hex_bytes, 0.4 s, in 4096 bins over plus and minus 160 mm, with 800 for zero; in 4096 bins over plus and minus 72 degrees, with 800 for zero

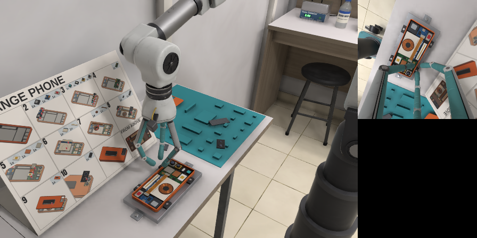R -37 567 633, -1 100 0, -79 0 61, 19, tips 0 -16 199, 14 8 200, -14 8 199. Base. Camera 626, 1 56 83, 100 -3 0

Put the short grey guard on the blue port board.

4C6A1A7CE7FE7FB847E348008008008008008008008008008007FC800
